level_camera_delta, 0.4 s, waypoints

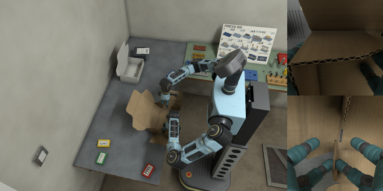R 79 1389 986, 0 100 0, -18 0 -98, 44, tips 19 -30 131, 19 30 131, -19 6 129, -19 -8 129. L 107 1449 772, -5 100 1, -96 -5 29, 76, tips 19 49 130, 19 -43 131, -19 -46 131, -19 48 130. Base. Camera 1462, -5 79 61, 100 6 0

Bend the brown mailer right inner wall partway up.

R517508489500505500501t500500500i500500500m500484491r500513494 L501509498499500495498t500497500i500500500m500500500r500494501 B500500500
